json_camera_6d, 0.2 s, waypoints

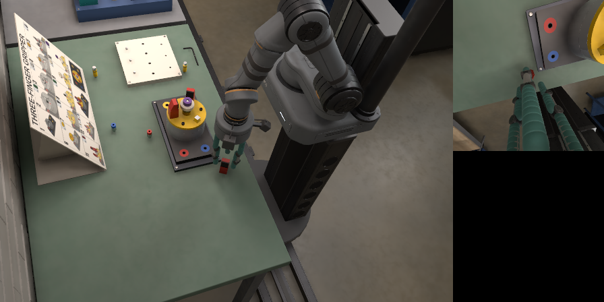R -2 21 1283, -13 56 82, -74 -60 30, 46. Base. Camera 1138, 12 -56 -82
{"arm": {"position": [-0.002, 0.021, 1.283], "rotation": [-0.662, 0.568, -0.488, -0.739, -0.605, 0.298], "gripper": 0.046}, "base": [0.000, 0.000, 0.000]}

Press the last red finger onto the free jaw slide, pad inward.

{"arm": {"position": [-0.005, 0.036, 1.305], "rotation": [-0.656, 0.574, -0.491, -0.744, -0.600, 0.294], "gripper": 0.046}, "base": [0.000, 0.000, 0.000]}
